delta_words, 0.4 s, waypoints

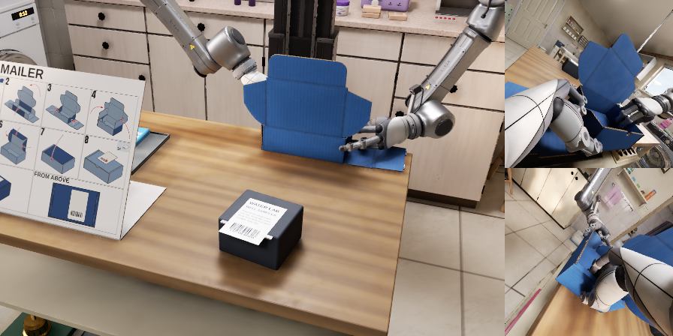R 59 574 1180, 4 98 -19, 94 -10 -32, 16, tips 16 36 133, 25 68 134, 7 67 134, -11 44 66. L 244 568 1140, -92 23 32, 35 11 93, 78, tips 11 -5 135, 22 -45 69, 8 -154 121, -11 -43 71. Base. Camera 1410, 1 51 86, 100 -1 0

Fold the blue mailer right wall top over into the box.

R left 2 down 1 away 1 tipaway 0 close 16t503531486i499487496m499486494r500501496 L left 1 away 1 tipaway 0 close 15t502488500i500500500m501511507r500500500 B500500500
